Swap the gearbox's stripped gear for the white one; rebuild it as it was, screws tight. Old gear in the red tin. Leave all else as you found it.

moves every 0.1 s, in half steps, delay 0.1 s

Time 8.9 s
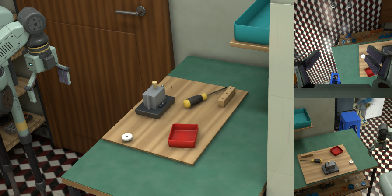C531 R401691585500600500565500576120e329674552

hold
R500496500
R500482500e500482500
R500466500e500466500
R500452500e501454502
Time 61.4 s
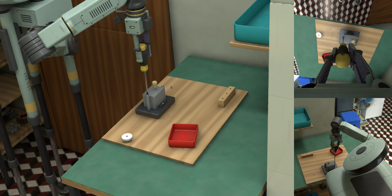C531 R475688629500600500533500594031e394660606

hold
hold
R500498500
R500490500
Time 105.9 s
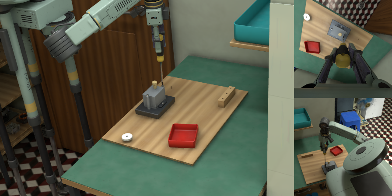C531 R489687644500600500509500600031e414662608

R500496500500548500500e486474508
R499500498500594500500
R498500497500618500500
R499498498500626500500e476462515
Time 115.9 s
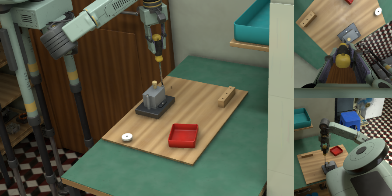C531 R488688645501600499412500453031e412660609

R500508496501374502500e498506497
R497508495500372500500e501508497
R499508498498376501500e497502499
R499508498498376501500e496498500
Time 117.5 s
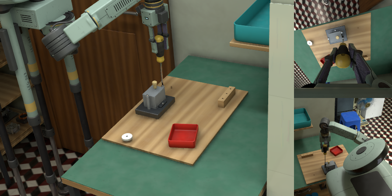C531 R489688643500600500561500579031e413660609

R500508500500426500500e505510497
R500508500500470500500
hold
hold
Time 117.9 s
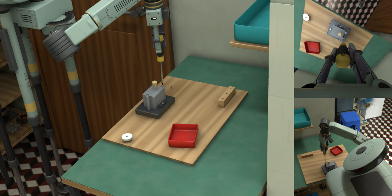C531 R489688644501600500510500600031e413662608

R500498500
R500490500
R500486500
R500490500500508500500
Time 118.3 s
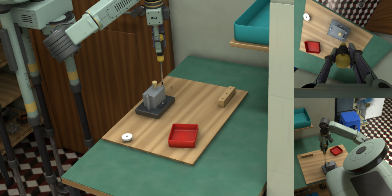C531 R489687644500600500509500600031e414661608

R501496497500550500500
R501500497500596500500
R498498497500618500500e468446520
R496498497500622500500e475460516
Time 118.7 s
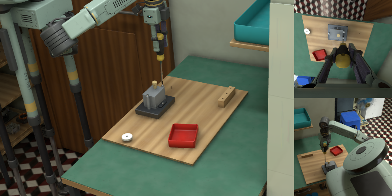C531 R489687643500600500552500585031e412657610

R496498497500626500500e483478510
R496502497502624499500e491496500
R496500497502622499500e495502498
R497500502500624500500e496500500
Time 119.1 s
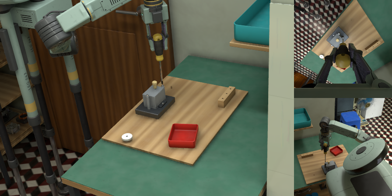C531 R489687643500600500599500513031e408651612

R497500502500622500500e497496502
R497500502500624500500e497498499
R497498502500626500500e497500499
R497500504500624500500e497494504
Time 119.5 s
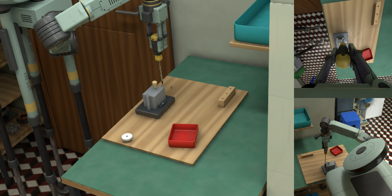C531 R488686643500600500572500431031e407651612

R497500504500624500500e499496503
R499500503500626500500e500498500
R502500503500624500500e503504498
R503500505500626500500e504498503
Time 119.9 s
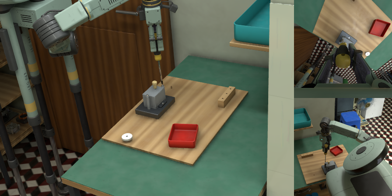C531 R488686644500600500492500400031e406650612

R502500503500626500500e503500501
R501498502500624500500e505506497
R504500503500624500500e506504499
R504500503500624500500e506502499
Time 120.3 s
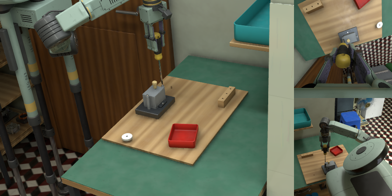C531 R488686644500600500417500445031e407651612

R503500501500624500500e504500500
R504498500500616500500e507508496
R502500499500574500500e507510496
hold
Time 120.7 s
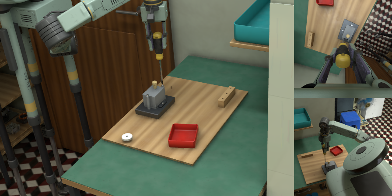C531 R489686645500600500403500524031e408651612

R500500500500506500500
hold
hold
R498504501
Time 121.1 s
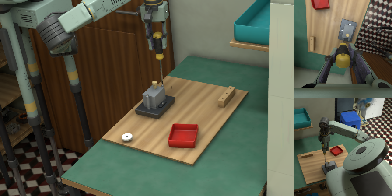C531 R489686645500600500405500530031e409652612

R499506503
R499508503
R501508502500492500500
R498508501500454500500
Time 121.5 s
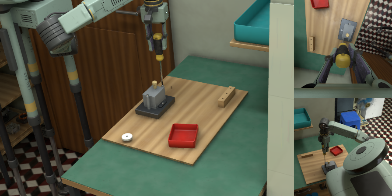C531 R489688645500600500404500530031e409652612

R497506502500414500500
R496506500500390500500
R497506499501386502500e513536486
R498508497501384502500e507522492
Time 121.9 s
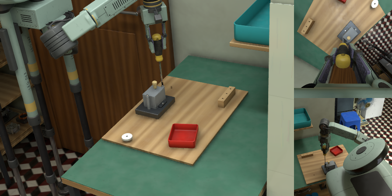C531 R488688645500600499405500469031e412658609

R498508497501386502500e498508497
R498508497501384502500e488496500
R496508497500386500500e492502498
R498508497500384500500e495506496
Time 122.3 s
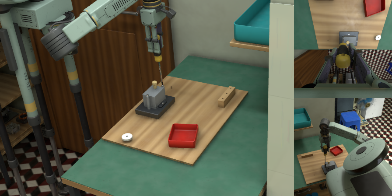C531 R488688645500600499458500409031e412660609

R502508495501386502500e496504497
R502508495501382502500e501508497
R502508495501384502500e497502499
R504508495501382502500e501506497
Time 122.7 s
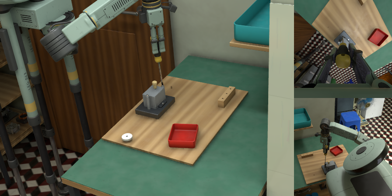C531 R487688644501600499538499407031e411660608

R504508495501384502500e501506497
R505508497501384502500e500500500
R502508499500386500500e501506497
R502508499500386500500e499504498
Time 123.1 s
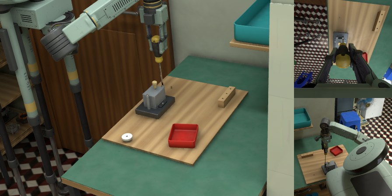C531 R488688643500600500594500465031e412660608

R506508499501384502500e503506498
R504508500501384502500e504502500
R504508500501384502500e503500501
R505508502501384502500e502504499
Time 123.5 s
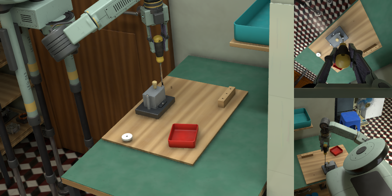C531 R489688643501600500589500545031e412661608

R505508502501384502500e503500501
R502508503500384500500e505510497
R500508504500392500500e499504498
R492508502500432500500e491496500
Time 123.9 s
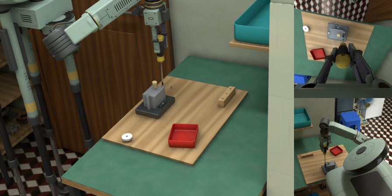C531 R489688644501600500528500596031e413661608

R491508500501474502500e486496499
R491508500501494502500
R497508499
hold
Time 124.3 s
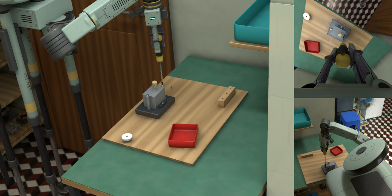C531 R488688644501600500507500600031e411660608

hold
R500498500
R500490500
R500486500
R500490500500510500500
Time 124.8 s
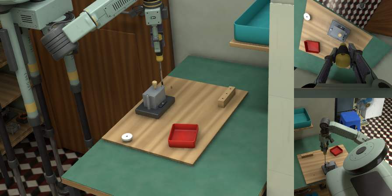C531 R488687644500600500507500600031e412660609

R500496500500550500500
R499500498500594500500
R499500498500620500500
R500498500500624500500e480466513
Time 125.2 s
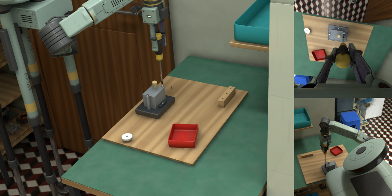C531 R488686644500600500550500587031e410655610

R500498500500622500500e493490504
R500500500500622500500e496498500
R499500498500626500500e494496501
R497500502499624498500e496498500
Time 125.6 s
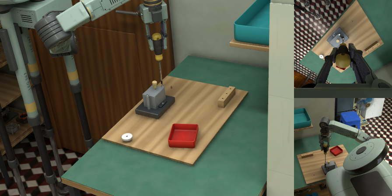C531 R488686644500600500599500515031e408651612

R497500502499622498500e496500500
R500500500500624500500e499502498
R498498501502626499500e500500500
R501500502500626500500e501504497
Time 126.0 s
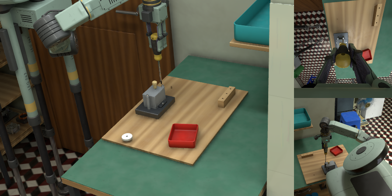C531 R488686644500600500575500434031e407650613

R501500502500626500500e500500500
R501500502500624500500e502500499
R500500500500624500500e498500501
R501500502500626500500e502504499
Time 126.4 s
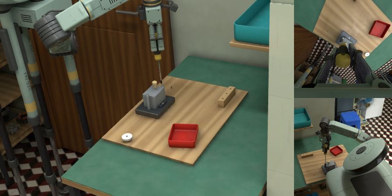C531 R488686644500600500494500400031e407650612

R501500502500624500500e500500500
R501500502500626500500e502500499
R500500500500624500500e500500500
R502500499500622500500e503504498
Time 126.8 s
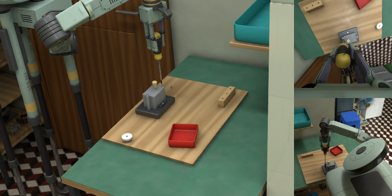C531 R488686644500600500418500443031e407650612

R502498499500624500500e503500501
R502498499500616500500e499496503
R500500500500576500500
R500500500500528500500
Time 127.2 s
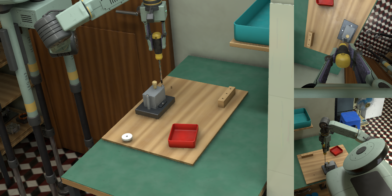C531 R488686644500600500403500523031e407650613

hold
hold
R502502499
R503506496
R503508496
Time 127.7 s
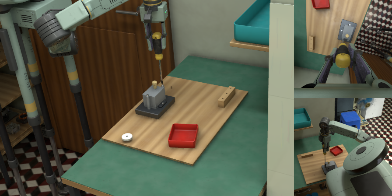C531 R488687644500600500404500528031e407650613

R502510499500492500500
R500508500500452500500
R501504502500406500500e522548478
R501504502500382500500
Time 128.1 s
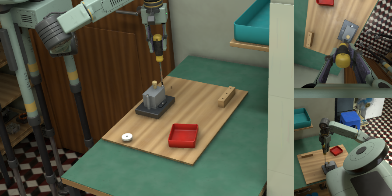C531 R489688644500600500400500505031e408652612

R501506502500376500500e521542484
R499506503500376500500e510528490
R499506503500376500500e502512495
R500506500501376502500e499502498
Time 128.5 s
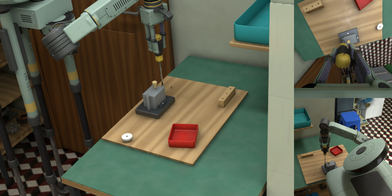C531 R489688644500600499433500426031e413660609

R500508500501376502500e496502497
R500508500501374502500e495500498
R500508500501376502500e499506498
R500508500501376502500e501508497
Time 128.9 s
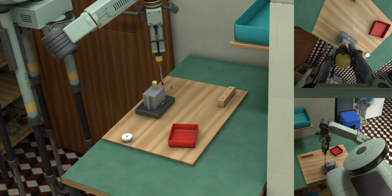C531 R489688644501600499515499401031e412660609

R500508500501374502500e497502499
R500508500501374502500e495498498
R499508498501374502500e498506497
R499508498501376502500e499504498
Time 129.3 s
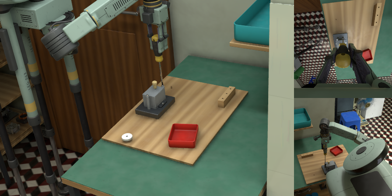C531 R488688644501600499586499450031e412660609

R499508498501376502500e499506498
R501508497501376502500e499504498
R501508497501376502500e498498501
R501508497501374502500e503506498
